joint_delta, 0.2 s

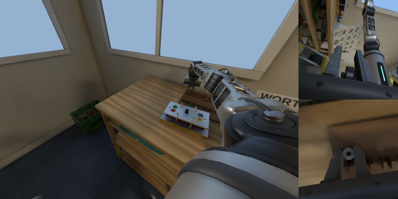R joints 68 66 -60 24 -109 76 -151, 390 -740 803, 7 -20 -98, -95 -32 0, 20. L joints 102 52 -146 108 -159 -66 126, 302 103 879, -32 -95 0, -1 0 100, 25. Torso joints 316. Base. Camera 105 -58 1205, 60 -54 -59, -67 -75 0

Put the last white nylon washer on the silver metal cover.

R504506499513498508506480 L501501500500500500500500 B500500500
